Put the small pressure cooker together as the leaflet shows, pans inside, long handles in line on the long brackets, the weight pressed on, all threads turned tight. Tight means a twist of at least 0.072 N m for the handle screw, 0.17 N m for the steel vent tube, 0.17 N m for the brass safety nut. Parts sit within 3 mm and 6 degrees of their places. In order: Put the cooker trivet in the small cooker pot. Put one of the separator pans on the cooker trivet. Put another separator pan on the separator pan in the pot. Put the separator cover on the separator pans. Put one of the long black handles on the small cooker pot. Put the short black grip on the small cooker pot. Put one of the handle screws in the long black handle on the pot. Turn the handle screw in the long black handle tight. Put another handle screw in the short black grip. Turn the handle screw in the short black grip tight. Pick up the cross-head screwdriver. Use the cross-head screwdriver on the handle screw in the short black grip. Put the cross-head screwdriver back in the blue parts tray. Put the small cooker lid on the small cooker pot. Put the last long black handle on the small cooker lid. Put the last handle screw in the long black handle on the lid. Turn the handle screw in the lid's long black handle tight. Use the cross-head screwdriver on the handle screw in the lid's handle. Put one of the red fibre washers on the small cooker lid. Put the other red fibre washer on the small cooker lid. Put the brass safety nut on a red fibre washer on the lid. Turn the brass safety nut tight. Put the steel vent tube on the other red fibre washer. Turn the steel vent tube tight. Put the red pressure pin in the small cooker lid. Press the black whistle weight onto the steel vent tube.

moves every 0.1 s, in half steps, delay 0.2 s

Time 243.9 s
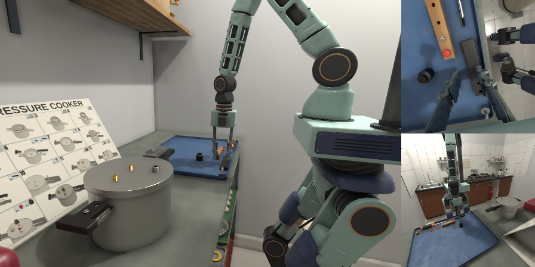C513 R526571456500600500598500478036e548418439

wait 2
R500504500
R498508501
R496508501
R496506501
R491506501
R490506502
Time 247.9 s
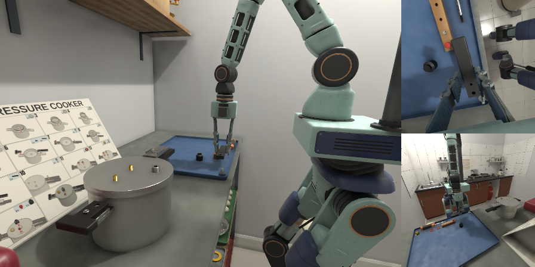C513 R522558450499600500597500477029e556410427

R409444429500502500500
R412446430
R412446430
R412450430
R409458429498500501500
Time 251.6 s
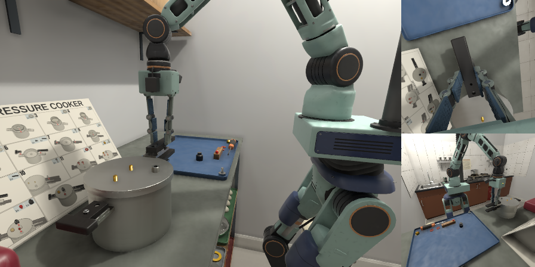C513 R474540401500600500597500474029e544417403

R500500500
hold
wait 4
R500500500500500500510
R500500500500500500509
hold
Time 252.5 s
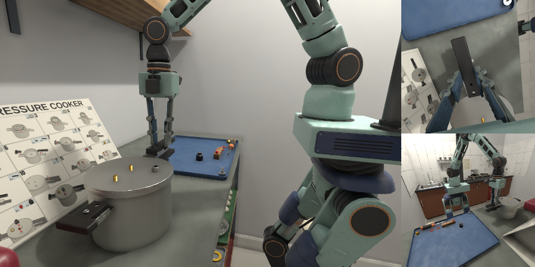C513 R474540401500600500597500474031e544417403

hold
hold
hold
R500490500
R502478503500494500478
R517470525501472502500
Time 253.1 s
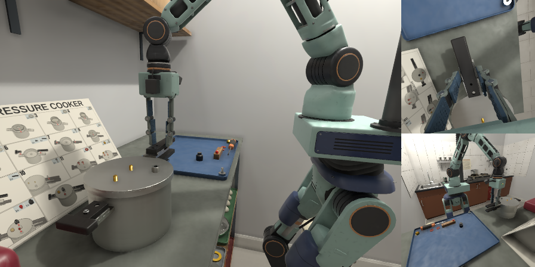C513 R474539401500600500597500474038e544417403

R534470552500446500500
R547480575500424500500
R554494584500412500500
R557504589502406499500
R557510589501406497500
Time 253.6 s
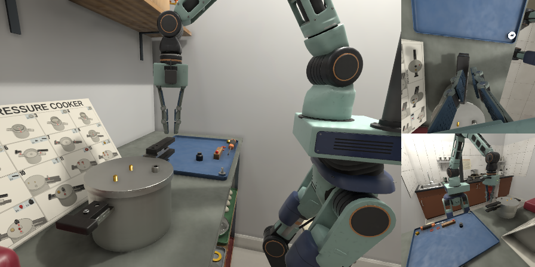C513 R484534416499600500596501528016e554410412

R557524589501404497500
R556536588500406500500
R557544589500404500500
R556546588502406499500
R559550588502406499500
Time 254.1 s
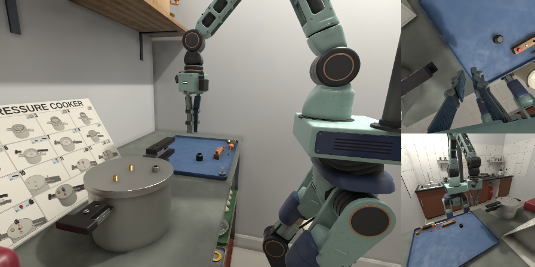C513 R500541440499600499538501593016e559408426

R559550588500406500500
R556548588500406500500
R556548588503406501500
R554546584503410501500
R550542575500418500500
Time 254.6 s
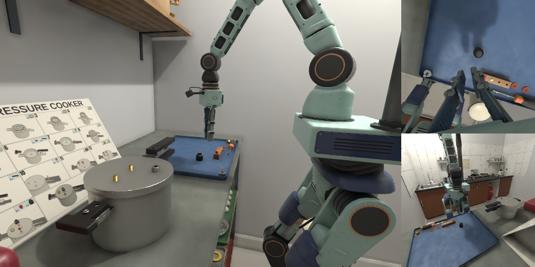C513 R516555464500600500452500588016e562413445

R534536549500444500500
R517528525503472501500
R503516508
hold
R500502500500500500500
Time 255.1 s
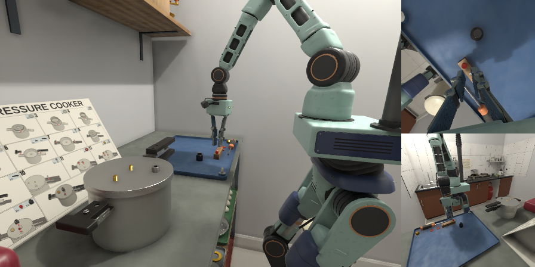C513 R524563475500600500419500558016e564418457

R500500500
hold
hold
R502504506
R504508509
R505520514
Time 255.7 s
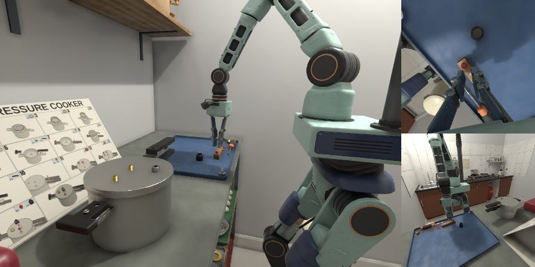C513 R524564476500600500419500558016e564419458

R506528515
R504528509
R501520502
R502512499
R500506500
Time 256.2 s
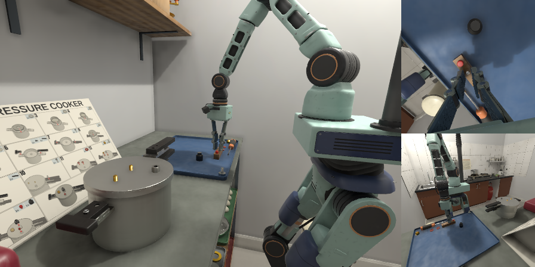C513 R525569479500600500419500558016e561423462

R500506500500500500492
hold
hold
R500504500
R500504500500500500497
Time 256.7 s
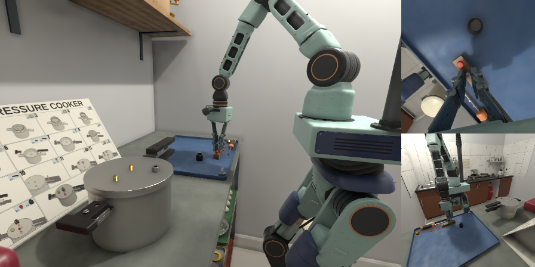C513 R525570478500600500419500558009e561423462

hold
hold
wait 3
R500492500
R500480500
R499458498
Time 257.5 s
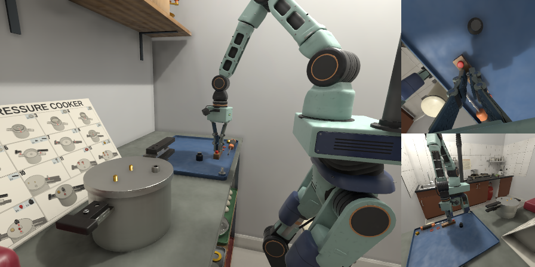C513 R525570478500600500419500558008e561423461

R495442489500494500500
R478440462500474500500
R459446431500454500500
R447452413500444500500
R445456407499440498500
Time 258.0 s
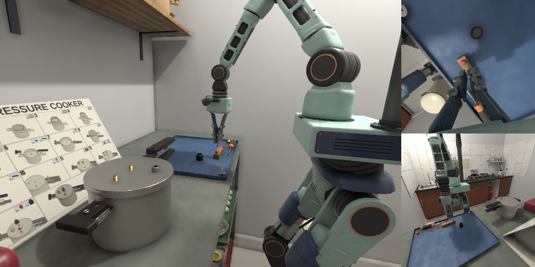C513 R521557473500600500412499547008e567414453

R445458407499438498500
R444458405498438501500
R444458405498438501500
R443456403498438501500
R444458405497438499500
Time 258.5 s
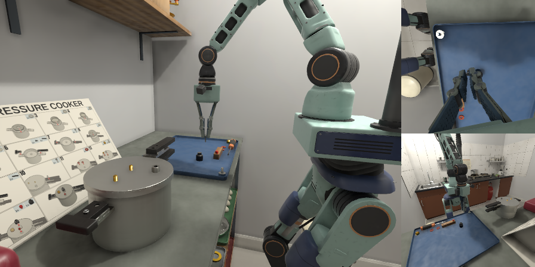C513 R506545447500600501400500490008e565411444

R443458403497436499500
R444458405498438501500
R446460404498438501500
R446468404500436500500
R443478403500436500500
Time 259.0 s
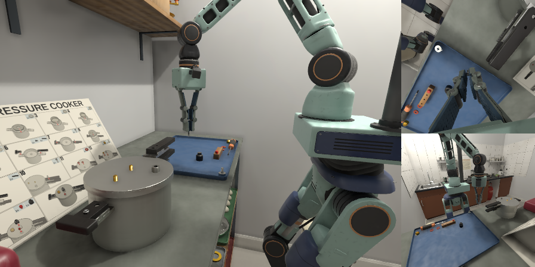C513 R491533421500600500423500436008e558413440

R444490405498438501500
R447500410498442501500
R465510439498462501500
R484516470498482501500
R494512492499492503500
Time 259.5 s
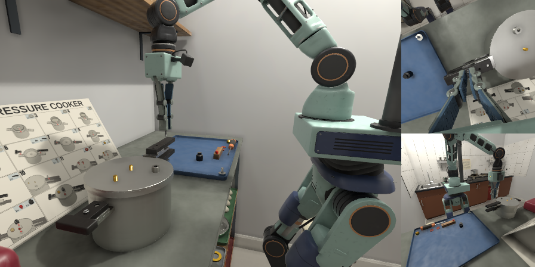C513 R476529396501600500471501404008e542423437

R499506498
hold
R501502502
hold
hold
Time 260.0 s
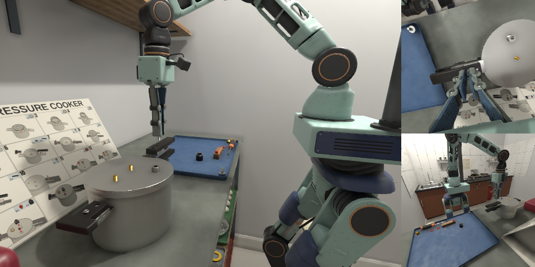C513 R475532394500600500476500403008e540423436

R493504505
R489508505
R491508504
R494504502
R497500502
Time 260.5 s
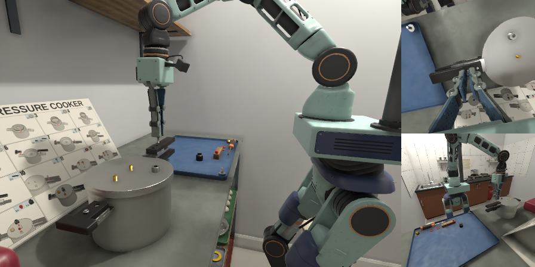C513 R473533395500600500476500403008e539425437

R498500501
hold
hold
R502502499
R502506499
R502510499
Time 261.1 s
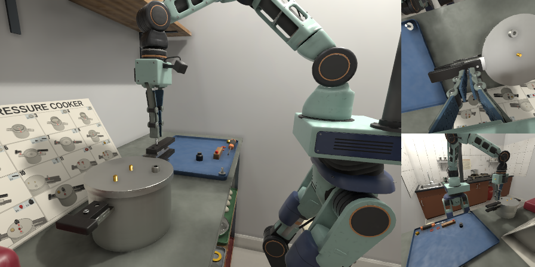C513 R473533395500600500476500403008e539425437

R500510500
R500510500
R500510500
R500512500
R499510498
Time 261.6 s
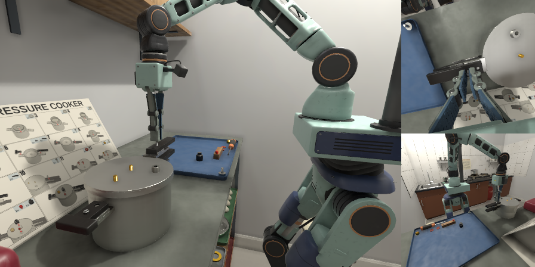C513 R473536395500600500476500403008e538426437

R499510498
R500510500
R501508502
R500500500
hold
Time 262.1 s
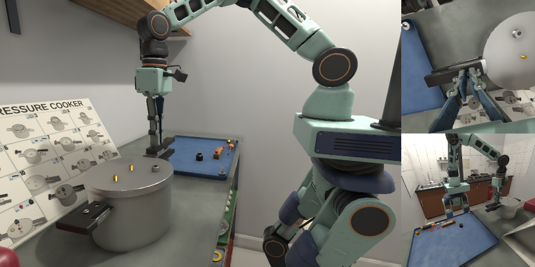C513 R473538395500600500476500403008e537427437

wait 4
R501500502499550498500
R501500502499600498500
R500500500502618499500
R500500500502618499500
R500500500500620500500
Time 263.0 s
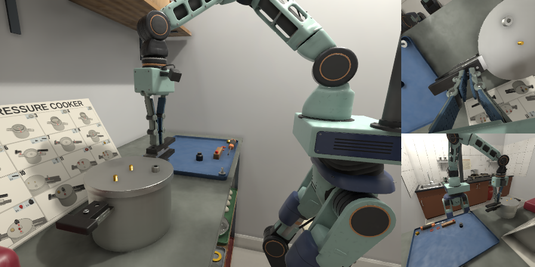C513 R473538395500600500426500433008e538424431

R500500500500618500500
R500500500502616499500
R500502500502616499500
R500502500502618499500
R500502500502618499500
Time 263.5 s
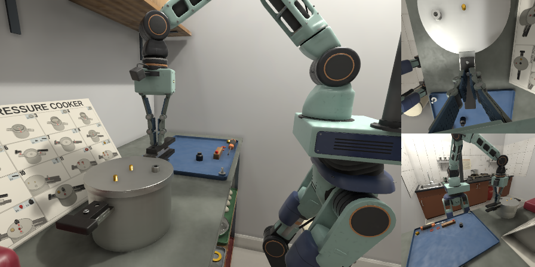C513 R473538395500600500404500528008e540420421

R500502500502618499500
R500502500500618500500
R500502500500616500500
R500502500502618499500
R500502500502618499500
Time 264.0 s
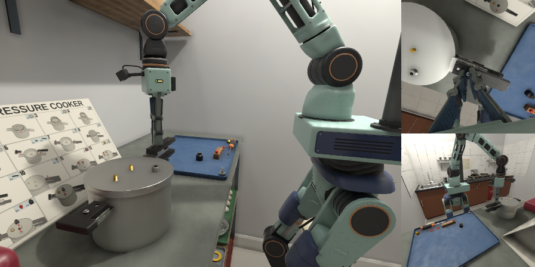C513 R473538395500600500484500599008e542418412

R500502500500616500500
R500502500500620500500
R500502500502618499500
R500502500503616501500
R500502500501616502500e505502475
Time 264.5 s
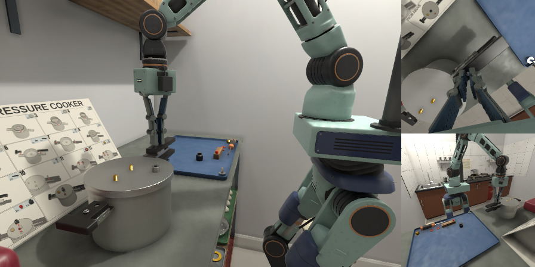C513 R473538395500600500583500556008e543418402

R500502500500620500500
R498502501500616500500
R500502500502616499500
R500502500500610500500
R500500500501568502500
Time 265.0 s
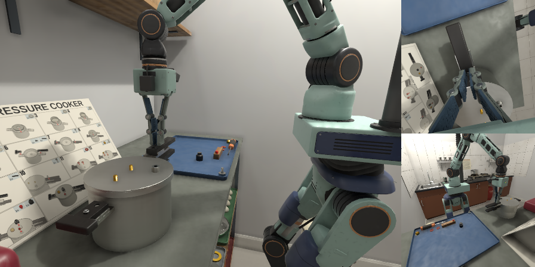C513 R473538395500600500587500451008e544419394

R500500500503522501500
hold
hold
R500500500498500501508
hold
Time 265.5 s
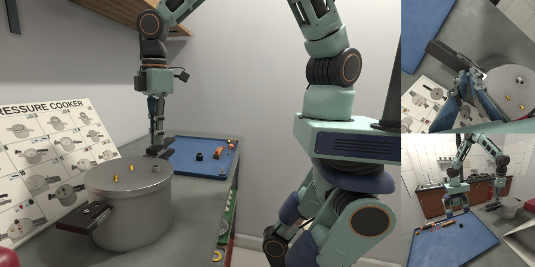C513 R473538395500600501559500419008e545419392

hold
hold
R500500500500492500500
R500502500500450500500
R500502500500404500500
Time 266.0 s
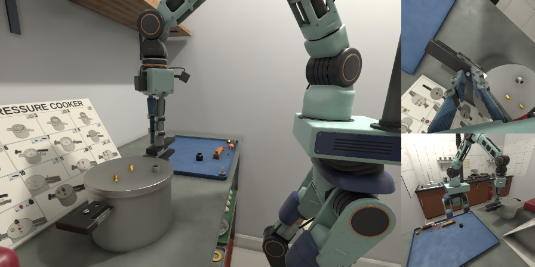C513 R473538395500600500561500421016e545419392

R498500501500386500500
R498500501500382500500
R500500500500380500500
R500500500500384500500
R500500500500384500500
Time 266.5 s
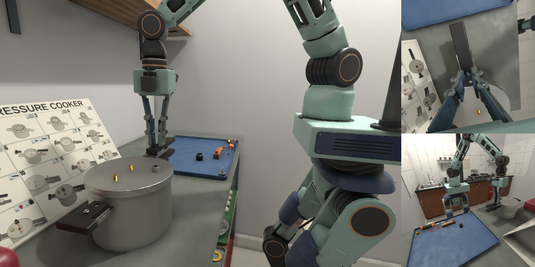C513 R473538395500600500600500500016e544418400

R500500500500382500500
R500500500500382500500
R500500500499384498500
R500500500499384498500
R500500500500382500500
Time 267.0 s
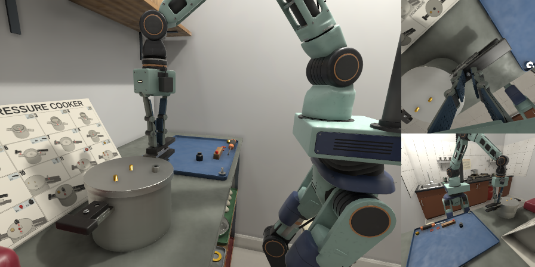C513 R473538395500600500543500590016e542418409

R500500500500384500500
R500500500500384500500
R500502500498384501500
R500500500498380501500
R500500500500384500500
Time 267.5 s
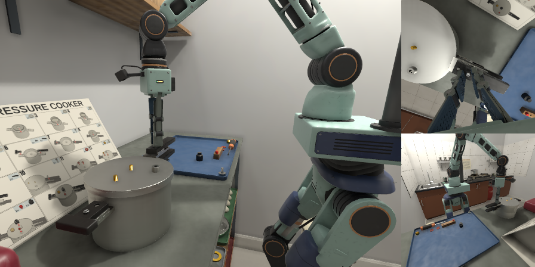C513 R473538395500600500437500578016e541419417

R500500500500382500500
R500500500500382500500
R501500502500384500500e491516543
R500502500500384500500
R498500501498380501500
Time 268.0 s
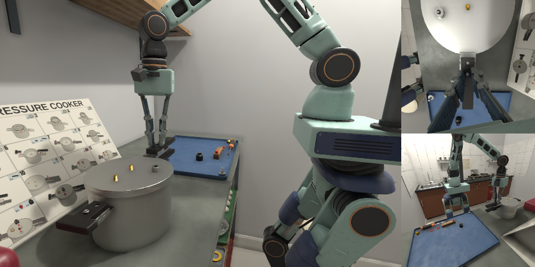C513 R473538395500600500406500467016e539422427

R500500500498380501500
R500500500500390500484
R500500500500432500500
hold
R500500500500498500500
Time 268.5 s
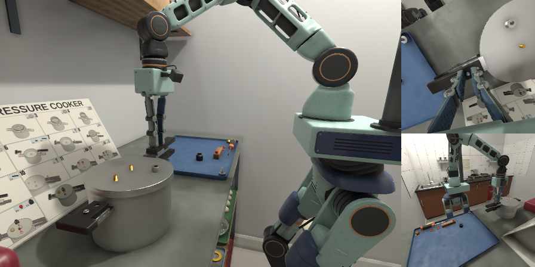C513 R472538395500600500474500403009e537427437

R500500500500508500500
R500500500500550500500
R502502499500596500500
R502502499502616499500
R500502500502616499500
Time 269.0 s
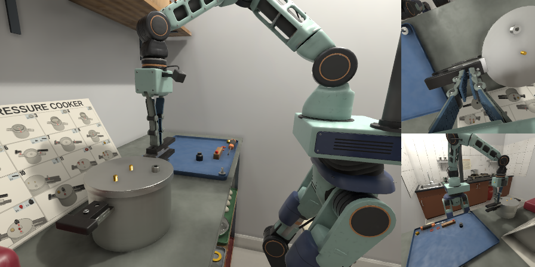C513 R473538395500600500451500413008e538425433

R499502498500616500500
R499502498500618500500
R499502498501618497500
R499502498501620497500
R499502498500618500500
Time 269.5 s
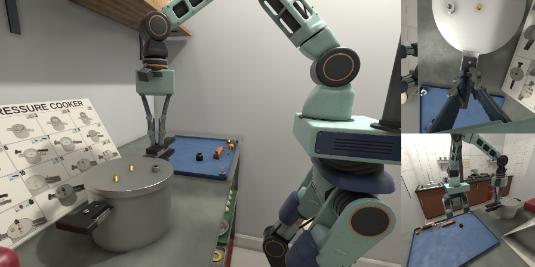C513 R473538395500600500400500506008e540421423

R499502498500618500500
R499502498502618499500
R500502500502616499500
R498502501500618500500
R498502501500618500500
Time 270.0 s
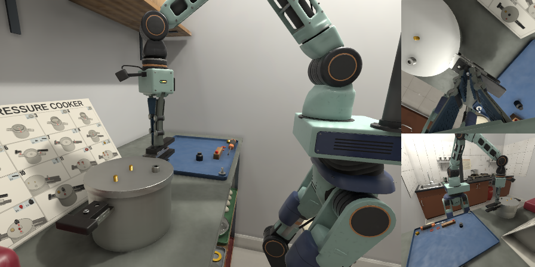C513 R473538395500600500463500593008e542418413

R498502501502616499500
R500502500502618499500
R501502502500616500500e503498476
R501502502500618500500
R501502502502618499500
